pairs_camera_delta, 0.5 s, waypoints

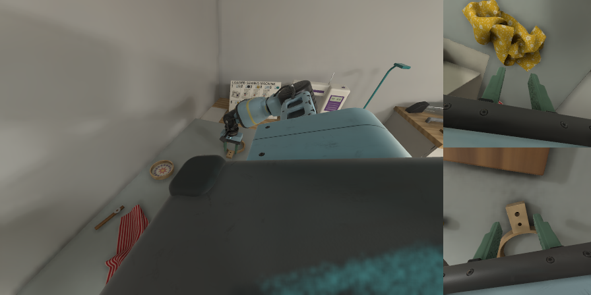R 52 17 848, -1 76 65, -94 -23 26, 52. L -381 446 73, 0 76 65, -98 -12 13, 38. Base. Head -70 40. Camera 604, 0 -76 -65

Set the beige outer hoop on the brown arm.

R: position x=-3 y=+20 z=+18 rotation rx=+0.0 ry=+0.3 rz=-0.4 | L: position x=+0 y=+0 z=+0 | base forward=+0 left=+0 turn_left=+0.0 | head pan=+0.2 tilt=+0.1
